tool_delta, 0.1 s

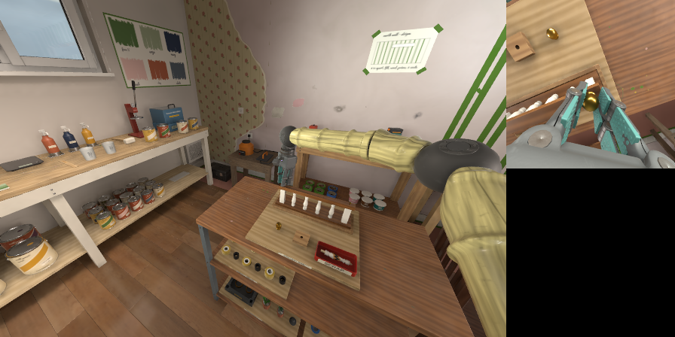R 156 453 714, -1 100 0, -37 0 93, 23. Camera 1408, 0 47 88, 100 0 0

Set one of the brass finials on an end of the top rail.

R500500501500500500494
